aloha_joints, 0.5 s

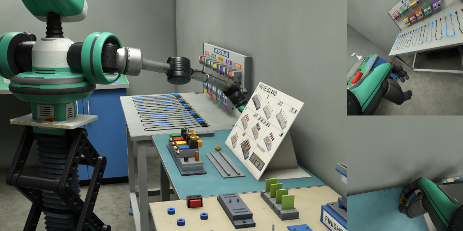R joints 76 51 -106 29 70 -65 95, 476 -690 17, 0 0 -100, -23 -97 0, 20, tips 15 28 125, 24 62 126, 7 64 126, -10 40 66, -21 39 60. L joints 104 95 -90 130 86 -63 16, 404 304 255, 1 1 -100, -94 35 -1, 30, tips 15 -25 124, 24 -69 125, 6 -70 125, -10 -41 66, -21 -39 59. Torso joints 324. Base. Camera -1386 -1010 582, 91 34 -25, 35 -94 -2
[1.810, 1.664, -1.574, 2.265, 1.497, -1.096, 0.282, 0.31, 0.015, -0.025, 0.124, 0.024, -0.069, 0.125, 0.006, -0.070, 0.125, -0.010, -0.041, 0.066, -0.021, -0.039, 0.059, 1.329, 0.889, -1.843, 0.500, 1.227, -1.137, 1.665, 0.21, 0.015, 0.028, 0.125, 0.024, 0.062, 0.126, 0.007, 0.064, 0.126, -0.010, 0.040, 0.066, -0.021, 0.039, 0.060, 0.324, 0.000, 0.000, 0.000]

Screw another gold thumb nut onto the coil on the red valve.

[1.810, 1.666, -1.574, 2.267, 1.497, -1.096, 0.281, 0.31, 0.015, -0.024, 0.125, 0.024, -0.069, 0.125, 0.006, -0.070, 0.125, -0.010, -0.041, 0.066, -0.021, -0.039, 0.060, 1.380, 0.945, -1.848, 0.596, 1.196, -1.178, 1.687, 0.02, 0.017, 0.051, 0.116, 0.022, 0.052, 0.122, 0.005, 0.054, 0.121, -0.010, 0.040, 0.061, -0.020, 0.040, 0.055, 0.324, 0.000, 0.000, 0.000]
